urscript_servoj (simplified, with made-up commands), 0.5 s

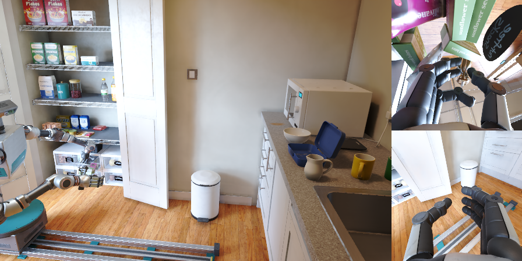R joints 32 60 -32 116 63 -32 97, 684 -311 627, 76 56 -31, 59 -81 -1, 19, tips 0 -19 145, 23 18 146, 0 17 146, -23 18 147. L joints 49 60 -80 50 91 -87 57, 377 698 269, -48 -10 -87, -29 -92 26, 12, tips 0 30 146, 23 -1 142, 0 0 141, -23 22 98. Torso joints 264. Base. Camera 915 -1962 1493, 21 92 -32, 98 -22 1
right: servoj([0.5601, 1.0547, -0.5638, 2.0294, 1.0984, -0.5569, 1.6863])
right: rq_move(217)
right: set_thumb([0.000, -0.019, 0.145])
right: set_index([0.023, 0.018, 0.146])
right: set_middle([0.000, 0.017, 0.146])
right: set_ring([-0.023, 0.018, 0.147])
left: servoj([0.8639, 1.0444, -1.3970, 0.8703, 1.5909, -1.5251, 0.9982])
left: rq_move(230)
left: set_thumb([0.000, 0.030, 0.146])
left: set_index([0.023, -0.001, 0.142])
left: set_middle([0.000, 0.000, 0.141])
left: set_ring([-0.023, 0.022, 0.098])
set_torso([0.264])
set_base([0.000, 0.000, 0.0000])

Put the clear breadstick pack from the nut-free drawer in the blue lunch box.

right: rq_move(216)
right: set_ring([-0.023, 0.017, 0.146])
left: servoj([0.8622, 1.0447, -1.3966, 0.8707, 1.5910, -1.5237, 0.9982])
left: rq_move(242)
left: set_thumb([0.000, 0.025, 0.145])
left: set_middle([0.000, 0.001, 0.140])
left: set_ring([-0.023, 0.021, 0.098])
set_base([0.000, 0.000, -0.0001])
